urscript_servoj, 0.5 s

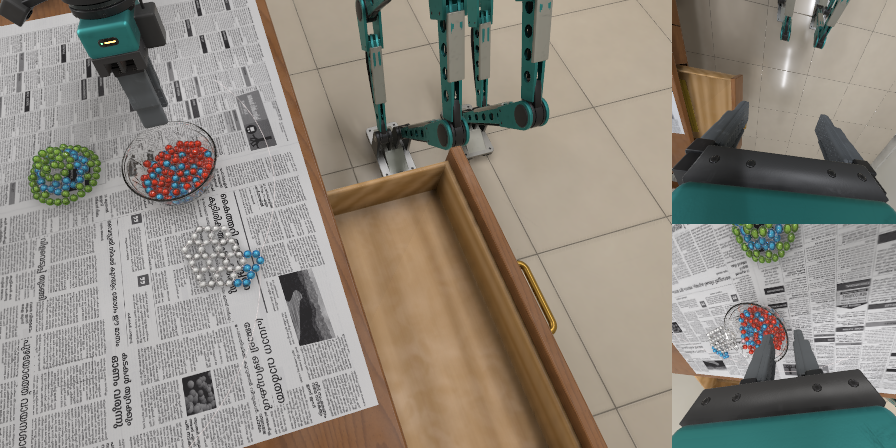R joints -14 72 36 74 74 -90 -115, 351 -664 822, 28 0 -96, -96 2 -28, 28. L joints 124 -2 -93 69 -56 98 -107, 402 -79 1053, 0 0 -100, 0 100 0, 94. Torso joints 74. Camera 753 -544 1253, -40 11 -91, 28 96 0
servoj([-0.2489, 1.2538, 0.6289, 1.2948, 1.2857, -1.5672, -2.0029]) # right
rq_move(178) # right
servoj([2.1698, -0.0424, -1.6308, 1.2075, -0.9792, 1.7026, -1.8704]) # left
rq_move(0) # left
set_torso([0.074])

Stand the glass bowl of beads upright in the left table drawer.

servoj([-0.2174, 1.2314, 0.5223, 1.2760, 1.2843, -1.4841, -2.0022]) # right
rq_move(200) # right
